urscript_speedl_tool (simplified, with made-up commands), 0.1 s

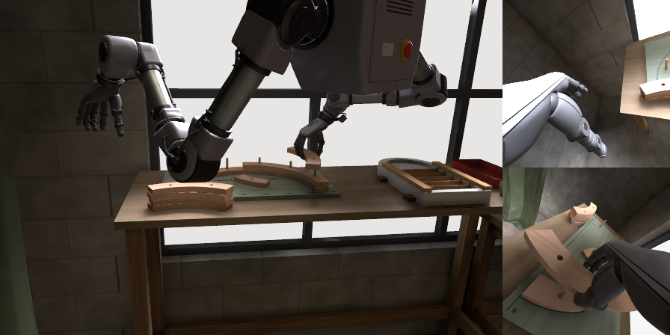R 228 372 1420, 2 100 1, -98 2 -19, 45, tips 14 16 124, 23 75 125, 5 75 126, -13 77 122, -33 70 110. L -377 202 1017, 0 100 0, 73 0 -68, 96, tips 15 12 123, 26 -105 124, 5 -106 125, -16 -106 122, -40 -102 103. Base. Camera 493, 0 29 96, 100 -1 0

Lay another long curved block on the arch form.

right: speedl(in_tool([-0.141, -0.042, 0.045, -0.02, 0.00, -1.30]), a=5)
right: rq_move(175)
right: set_thumb([0.000, 0.000, 0.000])
right: set_index([0.000, 0.000, 0.000])
right: set_middle([0.000, 0.000, 0.000])
right: set_ring([0.000, 0.000, 0.000])
right: set_little([0.000, 0.000, 0.000])
left: speedl(in_tool([0.000, 0.000, 0.000, 0.00, 0.00, 0.00]), a=5)
left: rq_move(0)
left: set_thumb([0.000, 0.000, 0.000])
left: set_index([0.000, 0.000, 0.000])
left: set_middle([0.000, 0.000, 0.000])
left: set_ring([0.000, 0.000, 0.000])
left: set_little([0.000, 0.000, 0.000])
set_base([0.000, 0.000, 0.00])
